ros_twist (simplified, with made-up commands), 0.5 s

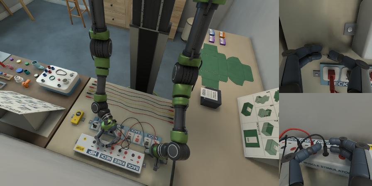R 595 -38 70, 97 25 -7, 25 -97 3, 17, tips 0 -18 130, 12 17 131, -12 17 131. L 562 236 2, 14 6 -99, -9 -99 -7, 15, tips 0 17 129, 12 -16 131, -12 -16 131. Base. Camera 664 124 810, -52 -10 -85, -28 96 6

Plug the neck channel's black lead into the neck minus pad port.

right_twist: {linear: {x: 0.000, y: 0.000, z: 0.000}, angular: {x: 0.00, y: 0.00, z: 0.00}}
right_gripper: {position: 0.017}
right_thumb: {thumb_x: 0.000, thumb_y: 0.000, thumb_z: 0.000}
right_index: {index_x: 0.000, index_y: 0.000, index_z: 0.000}
right_middle: {middle_x: 0.000, middle_y: 0.000, middle_z: 0.000}
left_twist: {linear: {x: -0.003, y: -0.003, z: 0.037}, angular: {x: 0.01, y: 0.01, z: 0.01}}
left_gripper: {position: 0.044}
left_thumb: {thumb_x: 0.000, thumb_y: 0.022, thumb_z: -0.001}
left_index: {index_x: 0.000, index_y: -0.023, index_z: 0.000}
left_middle: {middle_x: 0.000, middle_y: -0.025, middle_z: 0.000}
cmd_vel: {linear: {x: 0.000, y: 0.000}, angular: {z: 0.000}}
